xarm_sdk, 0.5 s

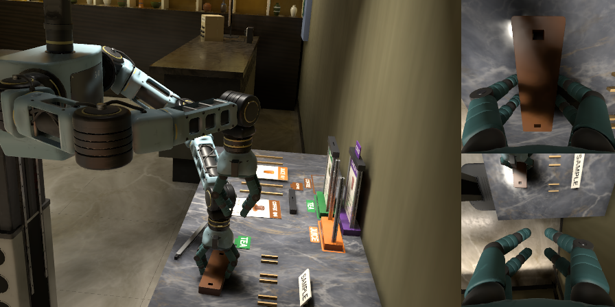R 507 -163 319, 4 0 -100, 100 -2 4, 20, tips 18 -18 131, 19 18 131, -19 18 131, -19 -18 131. L 448 44 20, 0 0 -100, 100 -7 0, 51, tips 18 33 130, 19 -34 131, -19 -34 131, -19 33 131. Base. Camera 569 -1110 782, -8 94 -34, 99 10 5
right.set_servo_cartesian([506.8, -162.6, 318.8, 177.9, -0.2, 88.8])
right.set_gripper_position(149)
right.move_thumb(18.4, -18.2, 131.0)
right.move_index(18.6, 17.7, 131.1)
right.move_middle(-18.6, 17.7, 131.0)
right.move_ring(-18.6, -18.3, 131.4)
left.set_servo_cartesian([447.9, 43.8, 20.5, -179.8, 0.1, 86.1])
left.set_gripper_position(391)
left.move_thumb(18.5, 33.3, 130.4)
left.move_index(18.6, -34.3, 130.9)
left.move_middle(-18.6, -34.3, 131.0)
left.move_ring(-18.6, 33.4, 130.7)
base.move(0.0, 0.0, 0.0)

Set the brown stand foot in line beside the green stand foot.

right.set_servo_cartesian([506.7, -162.5, 318.9, 177.9, -0.3, 88.8])
right.move_thumb(18.4, -17.3, 131.2)
right.move_index(18.6, 17.6, 131.1)
right.move_middle(-18.6, 18.2, 131.3)
right.move_ring(-18.6, -18.2, 131.5)
left.set_servo_cartesian([447.6, 43.9, 58.8, -179.8, 0.1, 86.1])
left.set_gripper_position(276)
left.move_thumb(18.5, 8.0, 123.0)
left.move_index(18.6, 4.2, 117.0)
left.move_middle(-18.6, 4.1, 117.1)
left.move_ring(-18.6, -3.8, 117.0)
base.move(0.0, 0.2, 0.0)
